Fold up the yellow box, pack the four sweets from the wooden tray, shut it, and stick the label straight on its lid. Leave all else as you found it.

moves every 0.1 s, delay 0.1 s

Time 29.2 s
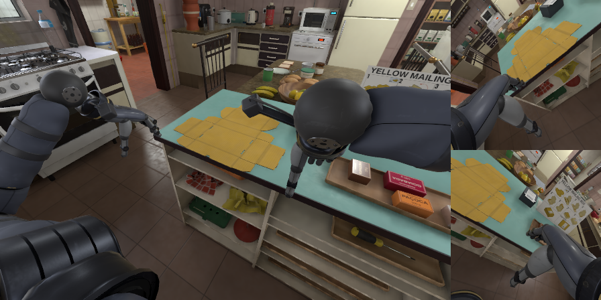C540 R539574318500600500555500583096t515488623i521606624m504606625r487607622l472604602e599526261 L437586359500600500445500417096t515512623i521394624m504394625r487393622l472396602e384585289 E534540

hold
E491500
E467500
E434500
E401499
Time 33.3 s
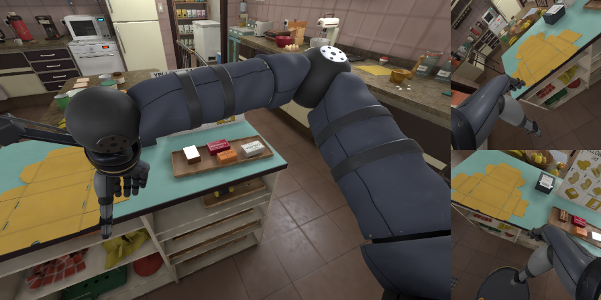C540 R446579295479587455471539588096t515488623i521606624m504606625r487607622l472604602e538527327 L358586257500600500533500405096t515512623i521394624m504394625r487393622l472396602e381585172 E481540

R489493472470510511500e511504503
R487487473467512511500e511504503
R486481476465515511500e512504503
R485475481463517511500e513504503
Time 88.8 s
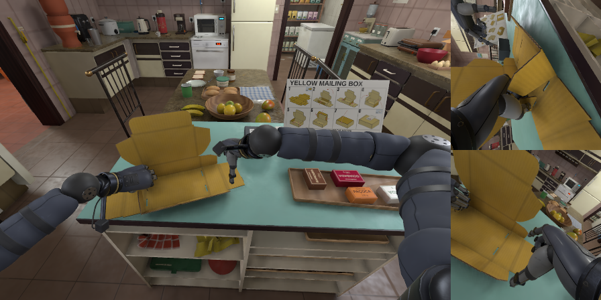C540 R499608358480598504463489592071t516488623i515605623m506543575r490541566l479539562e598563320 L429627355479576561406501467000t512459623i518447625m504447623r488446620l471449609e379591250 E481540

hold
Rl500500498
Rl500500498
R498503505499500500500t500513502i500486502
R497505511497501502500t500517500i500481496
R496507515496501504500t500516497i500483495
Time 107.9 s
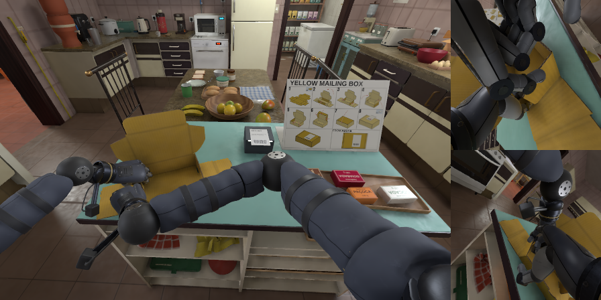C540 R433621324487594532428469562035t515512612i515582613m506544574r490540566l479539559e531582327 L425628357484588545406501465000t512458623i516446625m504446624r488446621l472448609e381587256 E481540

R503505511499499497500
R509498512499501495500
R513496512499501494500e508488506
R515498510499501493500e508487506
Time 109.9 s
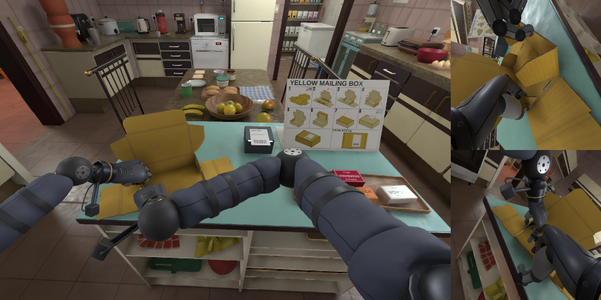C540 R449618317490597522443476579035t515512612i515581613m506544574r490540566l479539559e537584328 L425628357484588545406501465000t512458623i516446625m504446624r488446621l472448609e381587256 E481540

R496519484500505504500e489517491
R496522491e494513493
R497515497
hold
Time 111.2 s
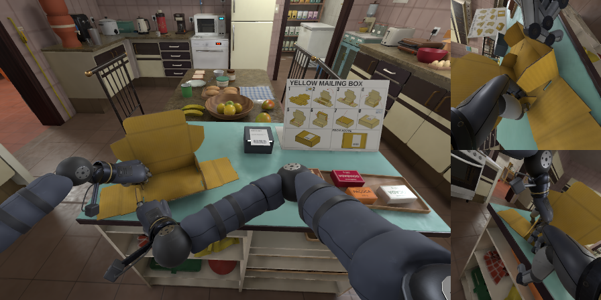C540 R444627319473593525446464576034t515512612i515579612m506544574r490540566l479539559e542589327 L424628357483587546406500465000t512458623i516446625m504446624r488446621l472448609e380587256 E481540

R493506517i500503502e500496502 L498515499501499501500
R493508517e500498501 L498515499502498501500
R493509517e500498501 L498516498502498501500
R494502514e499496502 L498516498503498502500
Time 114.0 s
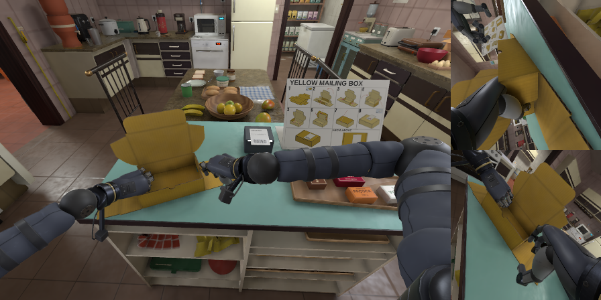C540 R495615351482596520423473558035t515512612i515582612m506544574r490540566l479539559e601562317 L426628358478558579404501473000t512457622i516445625m504446625r488447621l472449609e376588246 E481540

R528506537501486498500
R518510536501485499500e503481499
R509513533501486499500e494485507
R503514529501489499500e491499508
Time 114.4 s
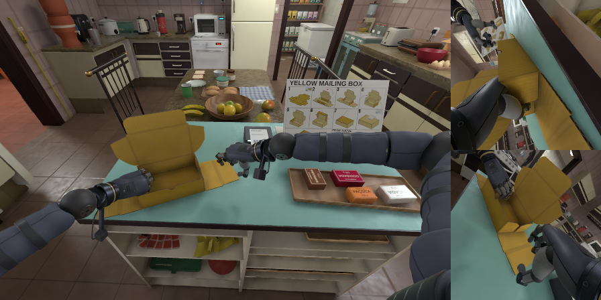C540 R505619366479596518412474539035t515512612i515582612m506544574r490540566l479539559e604556316 L426629358479558579404501473000t512457622i516445625m504446625r488447621l472449609e376588246 E481540

R501516527501489499500e489518508
R501517528501487499500e489528507
R501516524500488500500
R498509513
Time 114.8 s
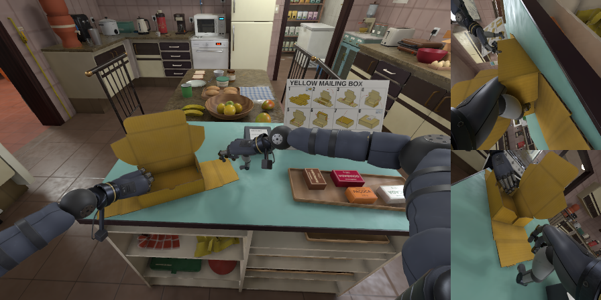C540 R506624377477596515406474523035t515512612i515582612m506544574r490540566l479539559e599564319 L426628358478558579404501473000t512457622i516445625m504446625r488447621l472449609e376588246 E481540

hold
hold
R499502502
hold
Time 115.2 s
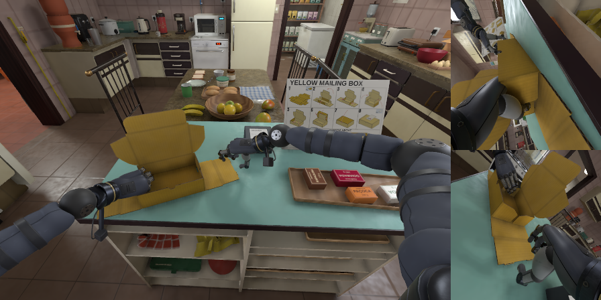C540 R506625377477596515406474522035t515512612i515582612m506544574r490540566l479539559e599565319 L426628358478558579404501473000t512457622i516445625m504446625r488447621l472449609e376588246 E481540

hold
R495508507503500499500
R492514512505501499500
R491517514506501499500
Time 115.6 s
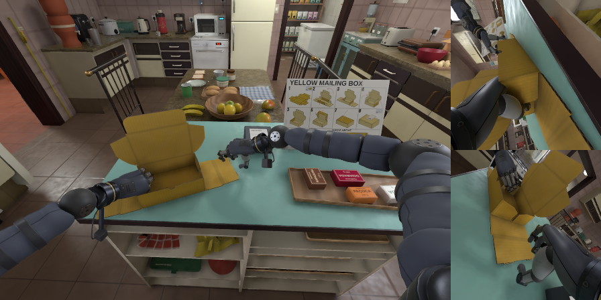C540 R504627380477595519406473522035t515512612i515582612m506544574r490540566l479539559e597567320 L426628358478558579404501473000t512457622i516445625m504446625r488447621l472449609e376588246 E481540

R491515513505501499500
R491510507503501499500
R490504501
R490501499
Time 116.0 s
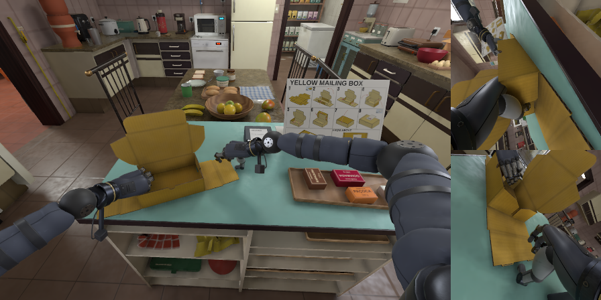C540 R501631382479595525406473521035t515512612i515582612m506544574r490540566l479539559e594568322 L426628358479558579404501473000t512457622i516445625m504446625r488447621l472449609e376588246 E481540

R490501499
R490502498
R488501498
R489494499499501500500
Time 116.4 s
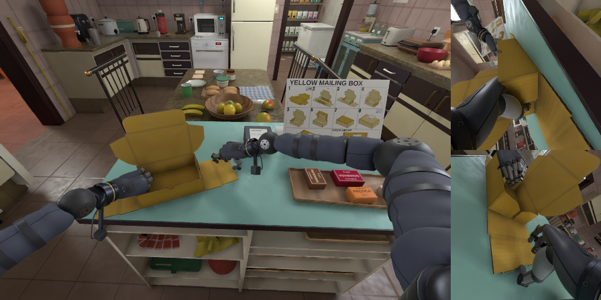C540 R498631381479595525406473521038t512510612i515582612m506544574r490540566l479539559e592567323 L425628358478558579404501473000t512457622i516445625m504446625r488447621l472449609e376588246 E481540

R489485499499503501500t504503499 L498516501502501501500
R487477498499504502500t506504499e497478504
R484472497498505502500
R480473495498506501500t507505498
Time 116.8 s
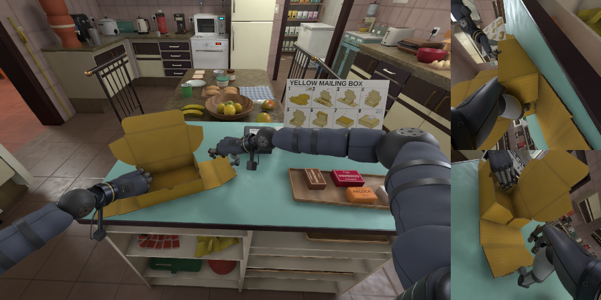C540 R495622381479594525408472527037t512510612i515582612m506544574r490540566l479539559e591559324 L425629358479557579404501474000t512457622i516445625m504446625r488447621l472449609e376587246 E481540

R478476492498507501500t507504498
R476479491498507502500
R476482490498508502500t505501499
R483486493497511503500
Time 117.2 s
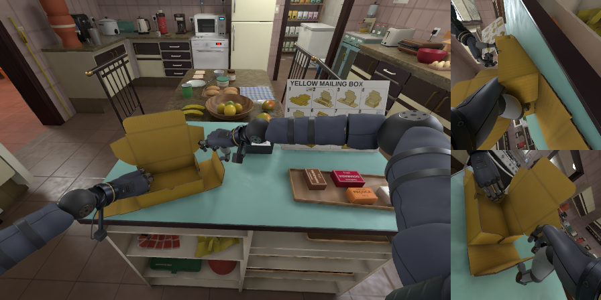C540 R486612376480595525412471537034t517514611i515582612m506544574r490540566l479539559e588553326 L425629358479557579403501474000t512457622i516445625m504446625r488447621l472449609e376587246 E481540

R495491498495514504500t503500500
R517495507492519506500t502500501 L499516501
R536498514491523508500t501500501
R544500517491524509500t500500501
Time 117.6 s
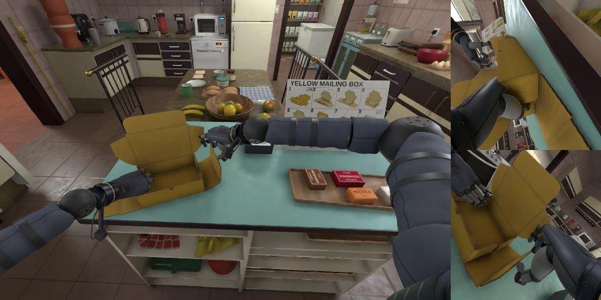C540 R493608378478595522428469562034t519513611i515582612m506544574r490540566l479539559e594557323 L426629358479557579403501474000t512457622i516445625m504446625r488447621l472449609e376587246 E481540

R542502516491522508500t497499501e524503484
R526502511494513504500e514500490
R507501505498504501500t497499500e504500497
hold
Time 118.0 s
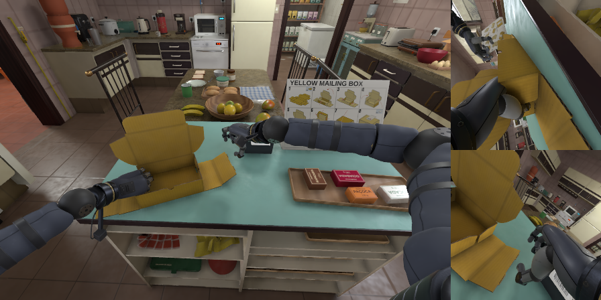C540 R504608382475595518446470578035t516512612i515582612m506544574r490540566l479539559e601558318 L425629358479557579403501474000t512457622i516445625m504446625r488447621l472449609e376587246 E481540

hold
Ri500500501
Rt500498503i500503504m500500504
Rt502491509i502511511m499505523
Rt501484511i503519511m499528544
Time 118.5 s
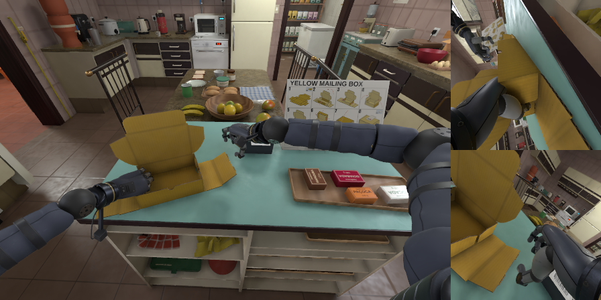C540 R504608381475595519445470578041t516509615i515587618m506543581r490540566l479539559e601558318 L425629358479557579403501474000t512457622i516445625m504446625r488447621l472449609e376587246 E481540

Rt500481508i507518507m500552544
Rt499485503i506508502m501555527
Ri505504500m501538508
Rm501518500
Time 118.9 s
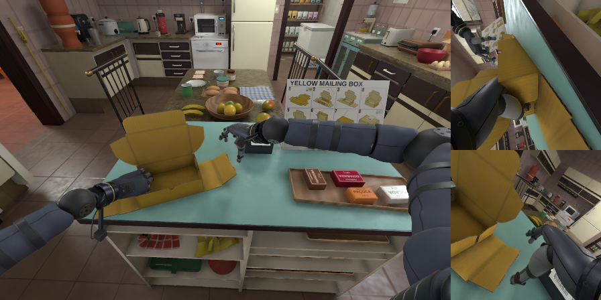C540 R504608381475595519445470578096t515489623i522603625m506600626r490540566l479539559e601558318 L425629358479557579403501474000t512457622i516445625m504446625r488447621l472449609e376587246 E481540

Rt500499500
hold
hold
R505507500496505504500t500504501i500493501m500495500
R511513497493510508500t500512501i500485501m500487500
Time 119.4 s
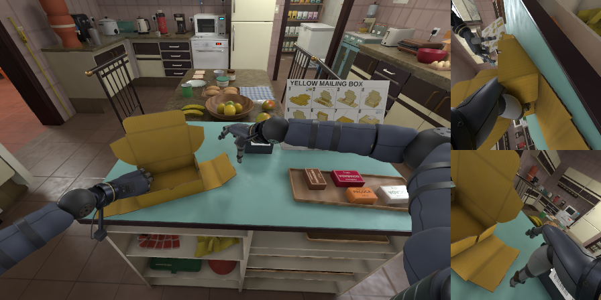C540 R504608381474595518446470579096t515488623i523606624m506607625r490540566l479539559e602559318 L425629358479557579403501474000t512457622i516445625m504446625r488447621l472449609e376587246 E481540

R513516496492511509500t500513501i500486501
R513516496492511509500t500512501i500489500m500488500
R512515496493511509500i500489500m500488500
R511516496493510508500t499504498i500489500m500488500
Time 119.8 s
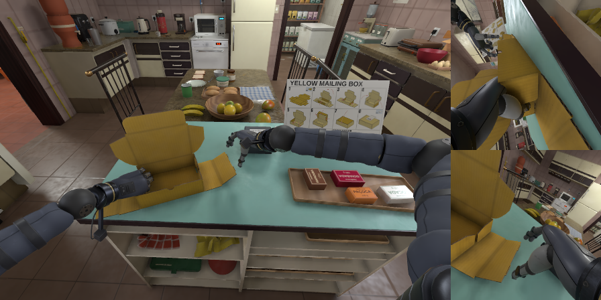C540 R510614378464592512465474590072t516503626i523589626m506592625r490540566l479539559e607564313 L425629358479557579403501474000t512457622i516445625m504446625r488447621l472449609e376587246 E481540

R509516498493508508500t499507499i500496500m500490500
R506516499494507508500t500510500i500497500m500495500
R504514501496505507500t500504500i500496500
R501513502497503507500t501517498i500488498m500491498r500500498l500500498
